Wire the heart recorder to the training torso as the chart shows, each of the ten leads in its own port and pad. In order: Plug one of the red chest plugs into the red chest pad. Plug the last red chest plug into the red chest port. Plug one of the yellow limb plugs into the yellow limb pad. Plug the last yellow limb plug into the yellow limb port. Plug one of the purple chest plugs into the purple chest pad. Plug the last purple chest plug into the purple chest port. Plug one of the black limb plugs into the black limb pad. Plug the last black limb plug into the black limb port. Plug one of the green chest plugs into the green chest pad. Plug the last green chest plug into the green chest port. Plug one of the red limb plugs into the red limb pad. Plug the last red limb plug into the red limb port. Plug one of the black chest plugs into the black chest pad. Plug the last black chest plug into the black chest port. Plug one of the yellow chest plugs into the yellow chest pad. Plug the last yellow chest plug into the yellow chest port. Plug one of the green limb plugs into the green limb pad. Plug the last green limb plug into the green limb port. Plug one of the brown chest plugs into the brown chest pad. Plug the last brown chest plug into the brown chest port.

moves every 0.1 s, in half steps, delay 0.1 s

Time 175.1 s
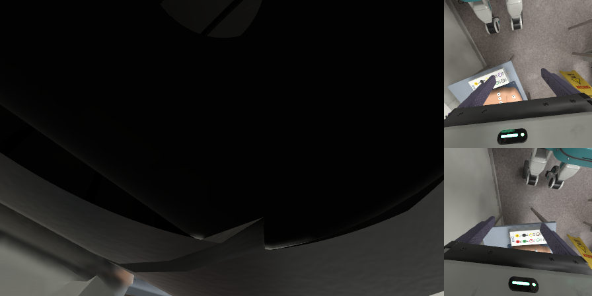C519 R482560336500600500413500549128e500496263 L414552390500600500413500549128e341498383

hold
R500494500 L500494500
R500480500e500482500 L500480500e500482500
R500464500e500464500 L500464500e500464500
R500454500e500456500 L500454500e500456500
R500450500e497456501 L500450500e501456498
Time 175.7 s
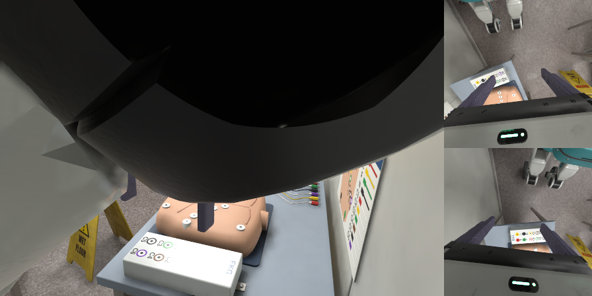C519 R482554336500600500413500549128e499492263 L414546390500600500413500549128e341494383

R500456500e498458499 L500456500e501458498
R500464500e500460500 L500464500e500462500
R500476500e504464500 L500476500e498464504
R500490500 L500490500
hold
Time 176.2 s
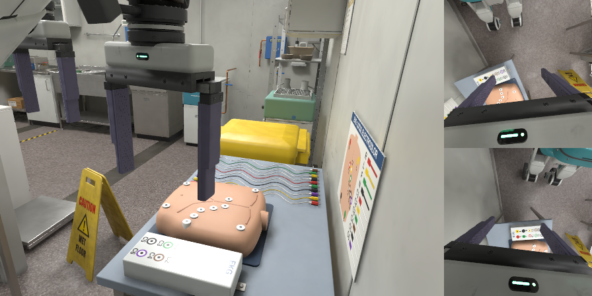C519 R482544336500600500413500549128e499481263 L414536390500600500413500549128e341483383

hold
hold
hold
B500500501
B501500506
B503500514
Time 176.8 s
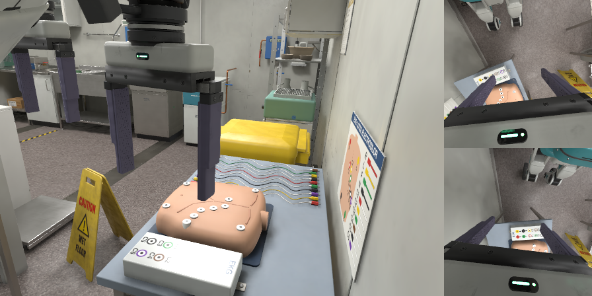C519 R482544336500600500413500549128e500480263 L414536390500600500412500548128e341482383

B505500522
R499500502 B507500531
L499500502 B509500539
R499500502 B510501546
B511501553
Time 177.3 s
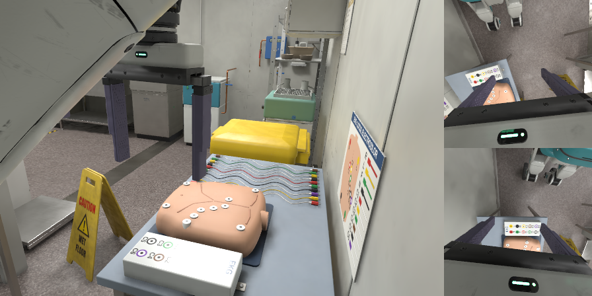C519 R477544350500600500408500538128e503480277 L403536396500600500408500538128e333482381

L497500501 B512501560
B514501565
B515501570
R499500502 B516501574
B516501577
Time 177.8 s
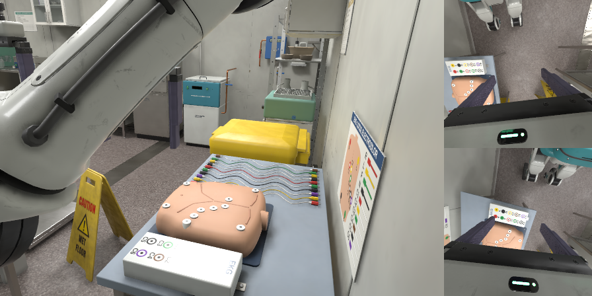C519 R460544378500600500401500515128e503480312 L378536405500600500401500514128e314482373

L498500499 B517501578
B517501580
B517501580
B517501580
B517501578
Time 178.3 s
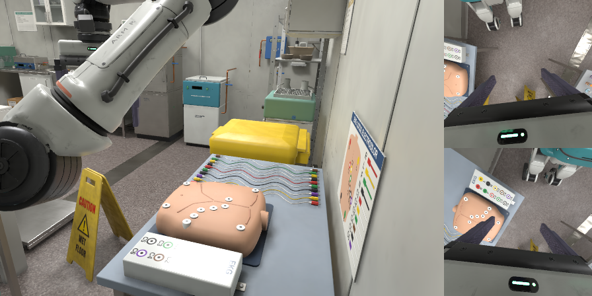C519 R432544406500600500401500484128e493480356 L345536406500600500401500484128e293483356

B516501576
B515501572
B514501568
B514501563
B513501557
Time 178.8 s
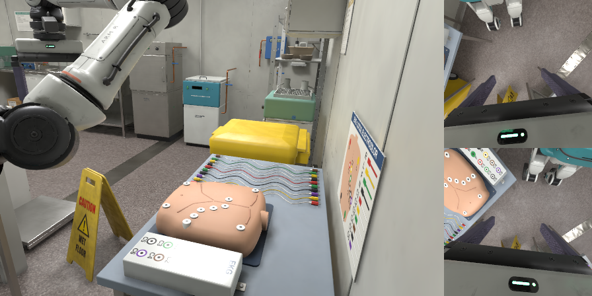C519 R399544422500600500410500457128e471480392 L316536398500600500410500457128e280483336

B511501551
L502500501 B509500544
B507500536
R503500499 B506500528
B504500519
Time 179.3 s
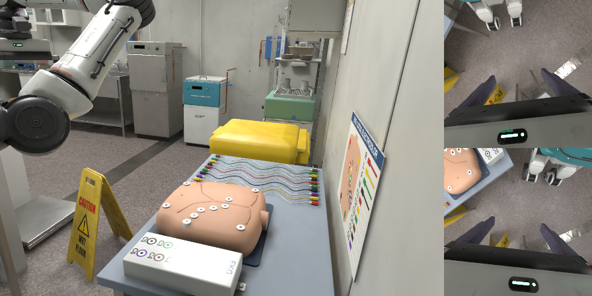C519 R377544427500600500418500442128e452480411 L299536390500600500419500442128e275483321

B502500511
R503500499 L502500501 B502500503
B504500496
R501500503 B509500491
L499500502 B514500487
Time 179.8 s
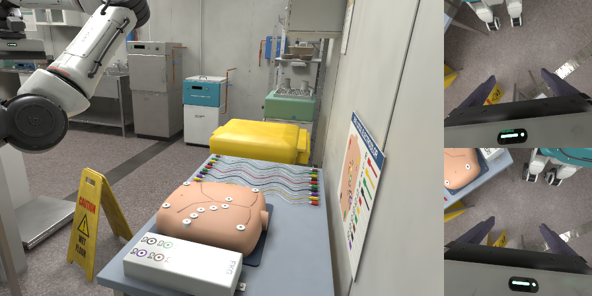C519 R374544428500600500420500441128e448480415 L297536390500600500420500440128e274483319

B520500482
B525500477
L501500503 B529499472
B534499468
R502500501 B539499464
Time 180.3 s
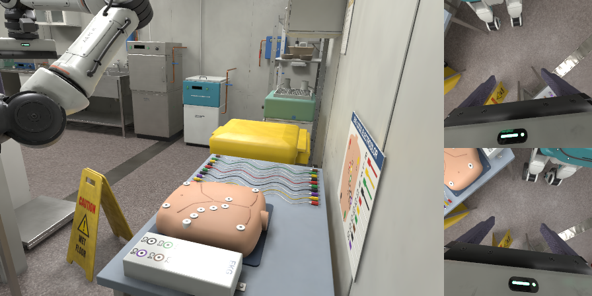C519 R376544440500600500415500448128e449480419 L296536407500600500415500447128e267482337

B543498460
B547498456
R502502501 B551498452
B554497448
B558497445
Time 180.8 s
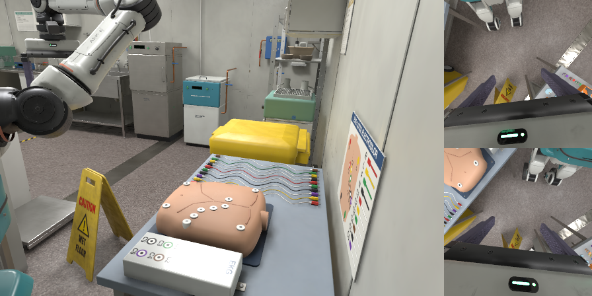C519 R383544461500600500407500463128e451481428 L298536442500600500407500462128e259482376

B561497443
L502500501 B563497441
B566496438
B568496436
B570495434
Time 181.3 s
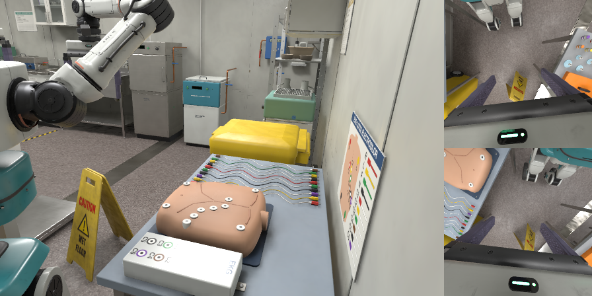C519 R396544484500600500402500482128e456481439 L309536484500600500402500482128e257482432

B571495433
B572496432
B572496431
B572495431
B573495432
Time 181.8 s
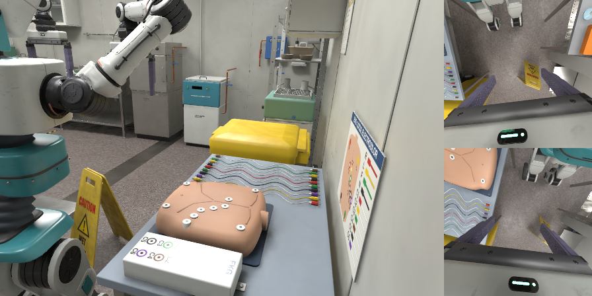C519 R422544512500600500401500511128e466481450 L339536536500600500401500511128e271482495

R503500499 B572495432
B571496433
B570496434
L501500498 B569496435
B566496437
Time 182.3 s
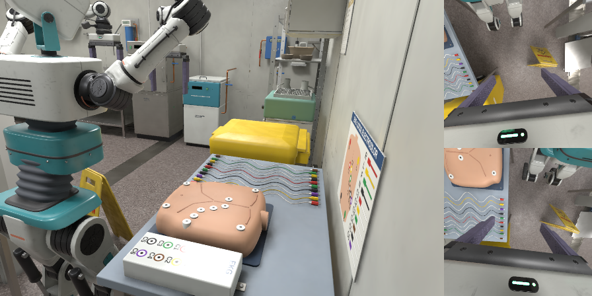C519 R451544529500600500407500537128e478481459 L377536574500600500407500536128e302482552

B564496440
B561497442
B558497445
B555497448
B552498451
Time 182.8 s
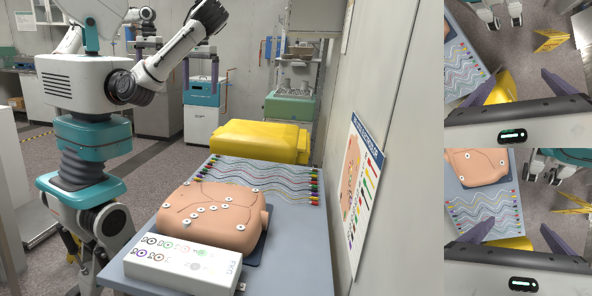C519 R477544537500600500416500555128e490481463 L414536596500600500416500555128e340482594

B548498455
B544498459
B539499463
B535499467
L497500501 B530499471
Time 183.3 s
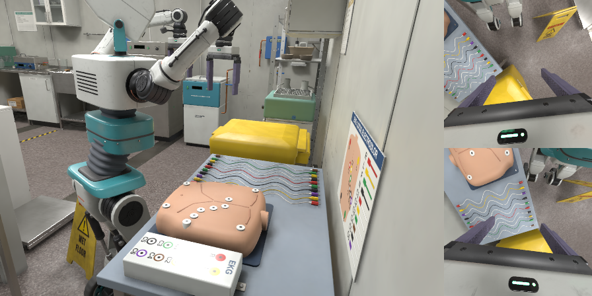C519 R501544540500600500428500569128e499481465 L449536610500600500428500569128e374482619

B525500476
B521500481
R497500501 B516500485
R499500502 B510500490
L498498499 B505500495
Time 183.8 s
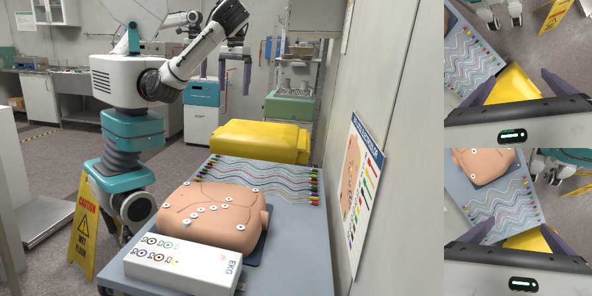C519 R511544540500600500433500575128e504481465 L465536614500600500433500574128e392483630

B501500497
B500500494
B500500487
B501500479
B501500472
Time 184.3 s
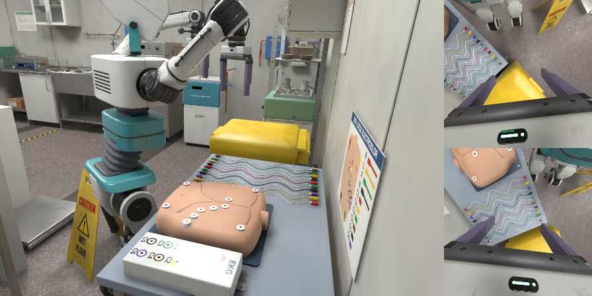C519 R512544537500600500436500577128e503480463 L468536612500600500436500577128e396482631

L501500498 B501500466
B502500460
R499500497 B502500454
B502500448
B502500443
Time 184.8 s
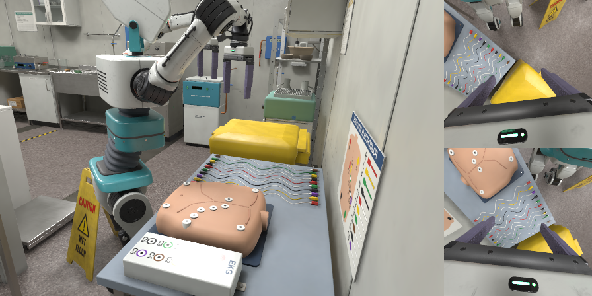C519 R513544521500600500448500586128e494481450 L482536601500600500448500585128e412482632

L501500498 B502500439
B502500434
B502500430
B502499427
B502499424
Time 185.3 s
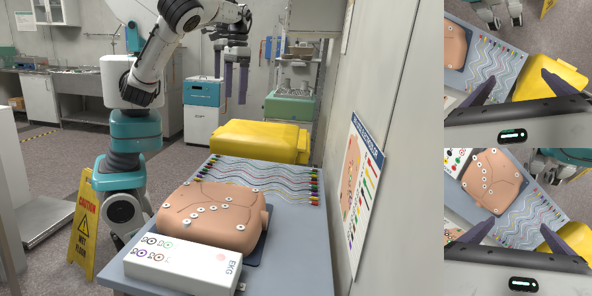C519 R511544497500600500469500595128e475481430 L498536582500600500468500595128e439482626

B502500421
B503500419
B503500418
R501500498 B502500418
B502500418
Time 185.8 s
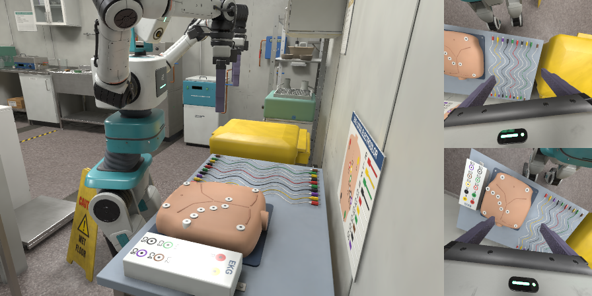C519 R497544463500600500502500600128e444481414 L513536548500600500502500600128e470482611

B503500418
B503500419
B502500420
B502499422
B503499425
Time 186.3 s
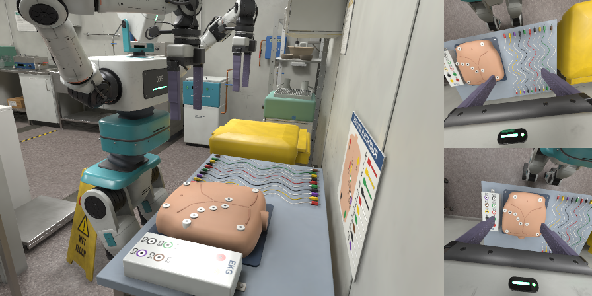C519 R474544437500600500533500594128e409481407 L517536513500600500533500594128e495482587

B503500429
B502500433
B501500437
B502500441
B502500446
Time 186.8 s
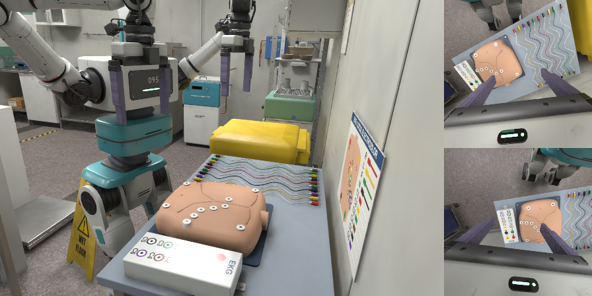C519 R450544422500600500557500582128e378481410 L511536484500600500556500583128e509482560

R502500501 B502500452
B501500457
B501500463
R502500501 L501500503 B501500470
B501500477
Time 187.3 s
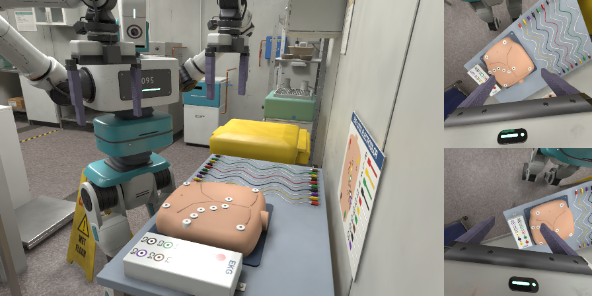C519 R433544416500600500570500572128e359481417 L503536467500600500570500572128e515482541

B500500483
B500500490
hold
hold
L502500501
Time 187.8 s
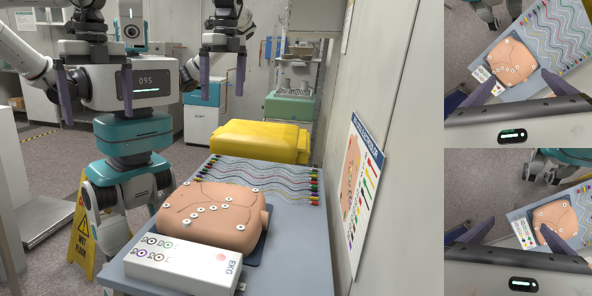C519 R429544415500600500573500569128e354480420 L501536463500600500573500569128e516483535

hold
R500500500
hold
hold
L490500527502498501460
L480502555503496504460
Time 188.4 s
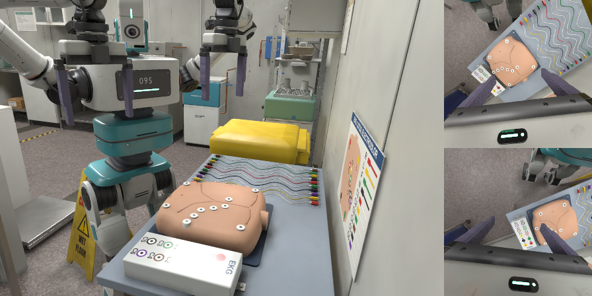C519 R429544415500600500573500569128e354480419 L501536463500600500572500569128e516483535

L470510577509492509460
L465520590515486515500e518506555
L465538590516484517500e521514554
L466552584517484518460e525526550
L472566573517484518460e527534542
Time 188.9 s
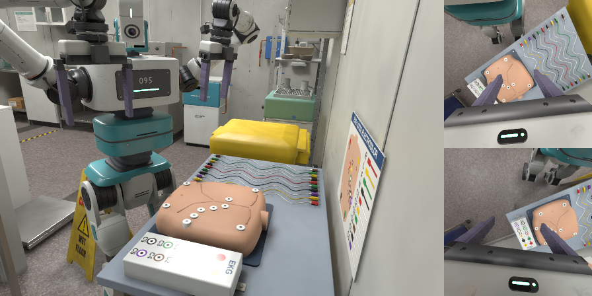C519 R429544415500600500573500569128e354480419 L492543486489599509564501576088e521484550

L477576565515484519460e528540536
L481584553515486519460e530546532
L483588545513486518467e529548522
L486592535513484518500e528550520
L489594528512484520500e526554514
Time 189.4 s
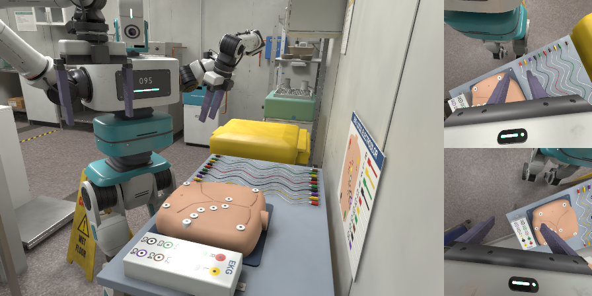C519 R429544415500600500573500569128e354480419 L486563500471594518554500584048e529496559

L492596523510486519500e524554511
L494596520508486518500e520552506
L493596517508486518500e520558506
L495596513508484518500e520576504
L497596510508484518500
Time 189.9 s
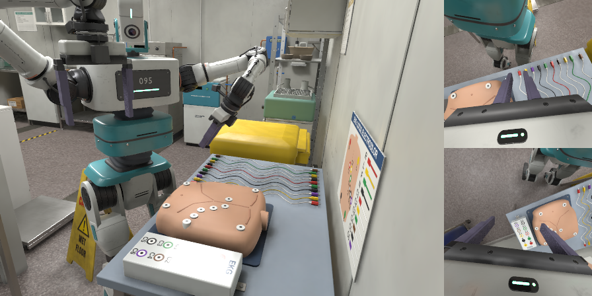C519 R429544415500600500573500569128e354481419 L484589507452585522541500591030e535511562

L499594506506486519500
L500590504504486518500e508574502
L499584502505486516500
L499570502503490511500
L500552500502496505500
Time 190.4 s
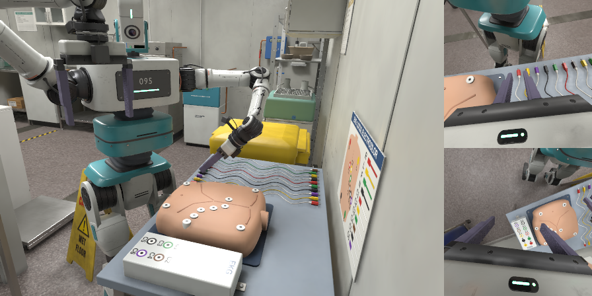C519 R429544415500600500573500569128e354481420 L483617509433572519527500596030e539531561

L500528500
hold
hold
hold
hold
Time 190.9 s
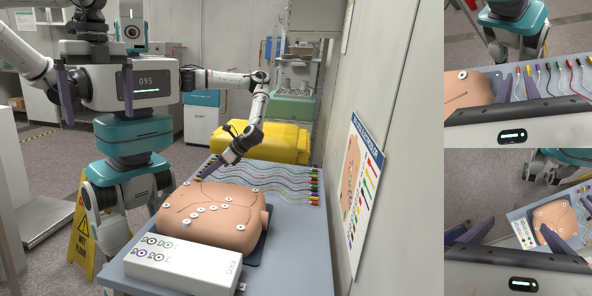C519 R429544415500600500573500569128e354481420 L483622509432571519526500596030e539536560

L477514506
L453530511
L455536512
L470534509
L484528505
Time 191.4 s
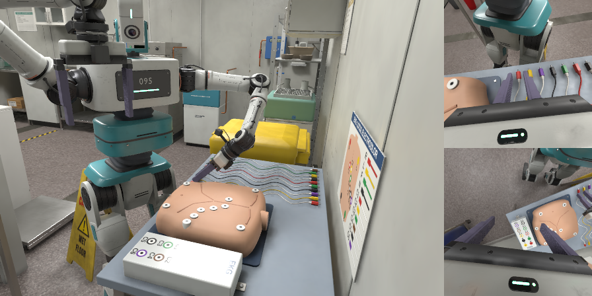C519 R429544415500600500573500569128e354481420 L475628511432571519526500596030e539538558

L492522502
L497514501
hold
hold
L500504500500500500470
hold
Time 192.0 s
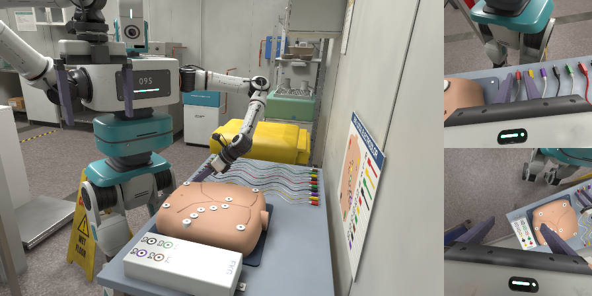C519 R429544415500600500573500569128e354481420 L473632511432571519526500596030e538541557

hold
hold
hold
hold
L499488502e501486498
L500460500499500497500
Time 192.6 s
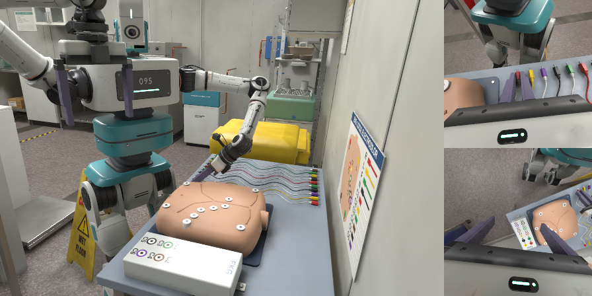C519 R429544415500600500573500569128e354481420 L473632511432571519526500596013e538541557

L505428491498502492500
L510410485496504486500
L513406475495504479500
L520410463493506471500
L526422452490508468500e493430471
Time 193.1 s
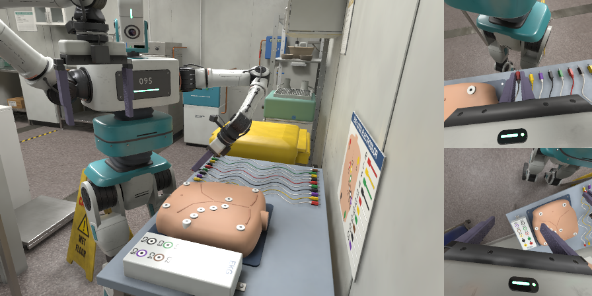C519 R429544415500600500573500569128e354481420 L475613508440578517528500596013e538529560

L529438445490506468500e490434463
L531454442488506467500e487442457
L534470441488506467500e486450454
L535480439487506466500e483456452
L535488439486506467500e480460453
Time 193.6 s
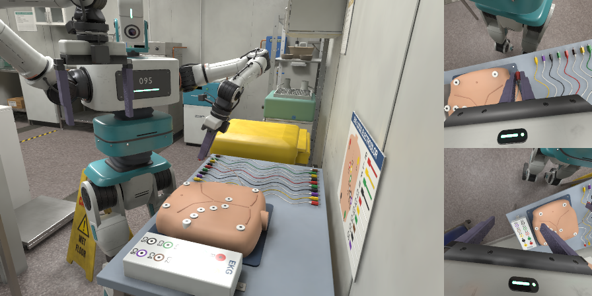C519 R429544415500600500573500569128e354480419 L484597493470595512534500594013e535512550

L532492440486506467500
L530496444486506467500
L529500445484506466500
L530502448484506466500
L529502450484506466500
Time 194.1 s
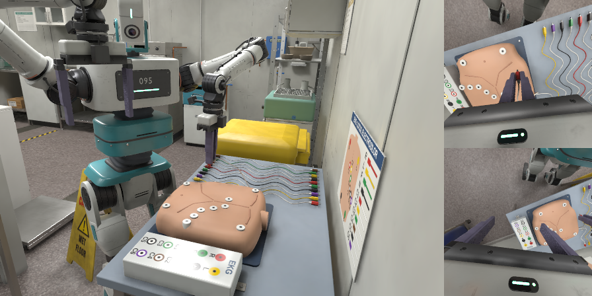C519 R429544415500600500573500569128e354480420 L493595477502600499540500592013e530502537

L526504451484506466500
L526506452484508466500
L526506452483508468500e466482452
L527508453483506468500
L525512457483506468500
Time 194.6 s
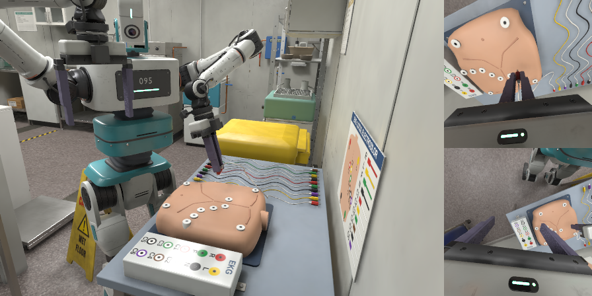C519 R429544415500600500573500569128e354480420 L500597463532593484546500589013e522497524

L524516459481506467500
L523520462481506467500
L518528467484506471500
L514536474487504477500e491552454
L509530484491504486500e503552472
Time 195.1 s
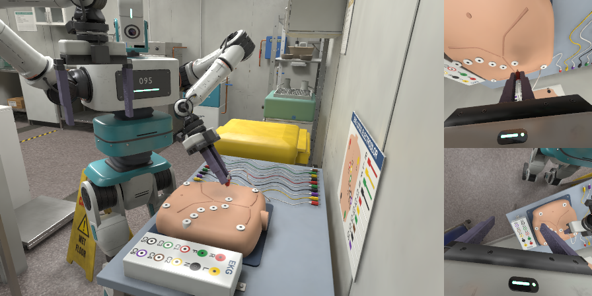C519 R429544415500600500573500569128e354480420 L507602452557576467550500586013e513500508

L503514495
L500502500498500499500
hold
hold
hold
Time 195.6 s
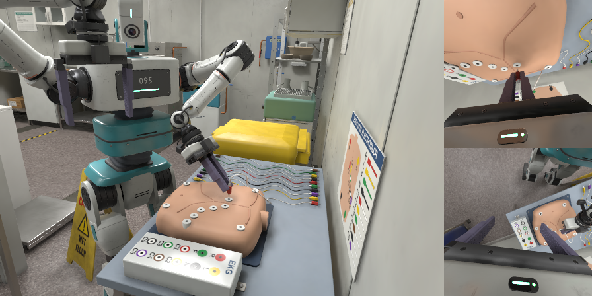C519 R429544415500600500573500569128e354480419 L508606450561571463551500586013e513507504

L500510500e507516499
L502518501e512526499
L502516501e512524502
L500512500e511524501
L500512500e512524502
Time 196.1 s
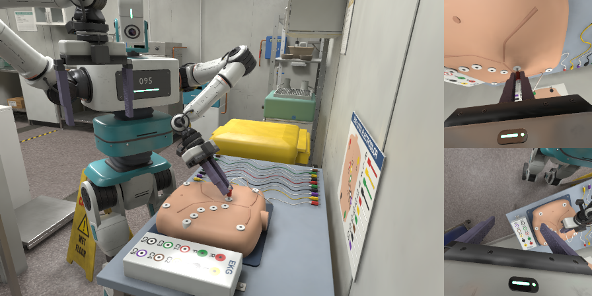C519 R429544415500600500573500569128e354481419 L508609450561571464551500586013e515511504

L499514502502500501500e513522505
L499516502503500504500e512524507
L498520504e514522508
L497524505504500505500e510520503
L498528508506500506500
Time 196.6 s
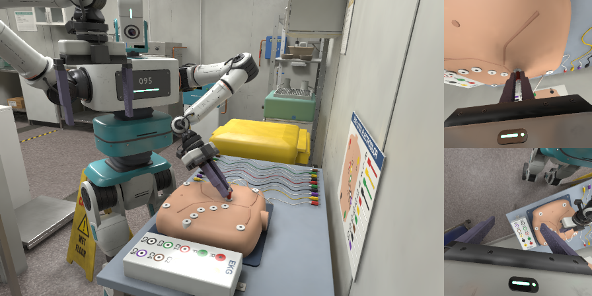C519 R429544415500600500573500569128e354481419 L508611450561571463551500586013e518517505

L498524508
L497520505
L498510504503500504500
L500500500500500500500
L500498500
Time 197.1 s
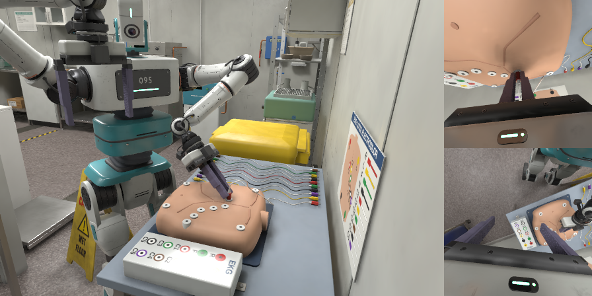C519 R429544415500600500573500569128e354480419 L508612450561570463551500586013e518519505

hold
hold
hold
L500498500500500500511
hold
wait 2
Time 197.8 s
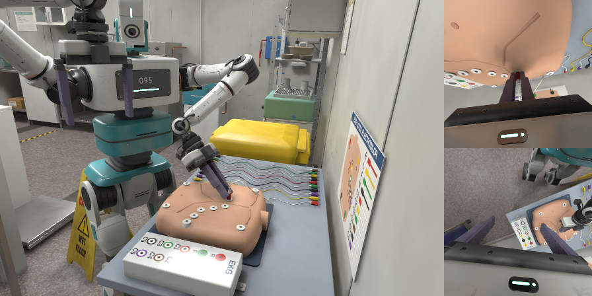C519 R429544415500600500573500569128e354480419 L508612450561571464551500586019e519519505

L496496503
L485476510
L473452517e490468502
L473430524500498500500e492450511
L488424530500494500500e500448525
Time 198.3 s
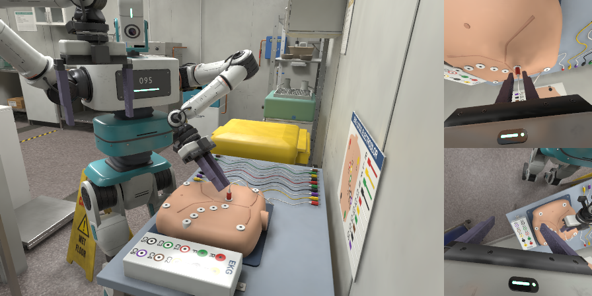C519 R429544415500600500573500569128e354480419 L504604453561571463551500586024e518515506

L537444533500492500500e523460551
L583472531501492498500e543476573
L606488532501492498500e550486588
L607494530500492500500e543494589
L605496529500492500500e539502589
